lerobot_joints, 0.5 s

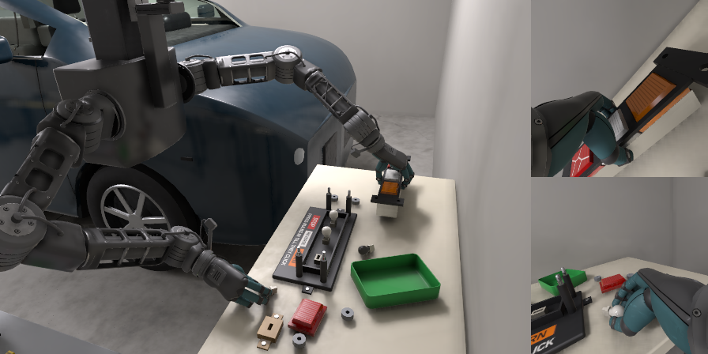R joints 63 70 -112 127 -24 -63 164, 479 -253 876, 59 44 -68, 72 -68 18, 16, tips 16 29 124, 24 59 125, 6 60 124, -10 41 63. L joints 96 34 -121 74 59 -49 56, 708 278 924, 1 26 -96, -100 1 -1, 52, tips 15 -12 125, 24 -79 125, 6 -79 125, -11 -43 56. Torso joints 369. Base. Camera 769 -866 1517, -36 82 -45, 93 37 -6
{"right_j1.pos": 62.9, "right_j2.pos": 70.2, "right_j3.pos": -111.7, "right_j4.pos": 126.5, "right_j5.pos": -23.7, "right_j6.pos": -63.3, "right_j7.pos": 163.9, "right_grip.pos": 17, "right_thumb_x.pos": 16.1, "right_thumb_y.pos": 28.6, "right_thumb_z.pos": 123.6, "right_index_x.pos": 24.1, "right_index_y.pos": 58.8, "right_index_z.pos": 124.9, "right_middle_x.pos": 6.4, "right_middle_y.pos": 60.4, "right_middle_z.pos": 124.4, "right_ring_x.pos": -9.8, "right_ring_y.pos": 40.5, "right_ring_z.pos": 62.9, "left_j1.pos": 96.1, "left_j2.pos": 34.0, "left_j3.pos": -121.0, "left_j4.pos": 74.4, "left_j5.pos": 59.1, "left_j6.pos": -48.9, "left_j7.pos": 55.7, "left_grip.pos": 54, "left_thumb_x.pos": 15.4, "left_thumb_y.pos": -12.4, "left_thumb_z.pos": 124.5, "left_index_x.pos": 24.1, "left_index_y.pos": -79.5, "left_index_z.pos": 125.5, "left_middle_x.pos": 6.3, "left_middle_y.pos": -79.4, "left_middle_z.pos": 125.2, "left_ring_x.pos": -10.8, "left_ring_y.pos": -43.4, "left_ring_z.pos": 56.0, "t1.pos": 368.9, "forward.pos": 0.0, "left.pos": 0.0, "turn_left.pos": 0.0}

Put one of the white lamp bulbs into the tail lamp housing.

{"right_j1.pos": 66.8, "right_j2.pos": 73.4, "right_j3.pos": -108.9, "right_j4.pos": 132.2, "right_j5.pos": -15.4, "right_j6.pos": -63.1, "right_j7.pos": 154.9, "right_grip.pos": 1, "right_thumb_x.pos": 17.0, "right_thumb_y.pos": 44.6, "right_thumb_z.pos": 119.8, "right_index_x.pos": 22.1, "right_index_y.pos": 50.7, "right_index_z.pos": 122.9, "right_middle_x.pos": 6.1, "right_middle_y.pos": 51.1, "right_middle_z.pos": 121.6, "right_ring_x.pos": -9.8, "right_ring_y.pos": 40.6, "right_ring_z.pos": 58.1, "left_j1.pos": 96.2, "left_j2.pos": 34.0, "left_j3.pos": -120.9, "left_j4.pos": 74.3, "left_j5.pos": 59.3, "left_j6.pos": -48.9, "left_j7.pos": 55.5, "left_grip.pos": 39, "left_thumb_x.pos": 17.2, "left_thumb_y.pos": -41.2, "left_thumb_z.pos": 118.6, "left_index_x.pos": 22.8, "left_index_y.pos": -65.1, "left_index_z.pos": 123.4, "left_middle_x.pos": 5.6, "left_middle_y.pos": -65.2, "left_middle_z.pos": 121.3, "left_ring_x.pos": -10.8, "left_ring_y.pos": -43.4, "left_ring_z.pos": 56.0, "t1.pos": 369.0, "forward.pos": -0.2, "left.pos": 0.0, "turn_left.pos": 0.0}
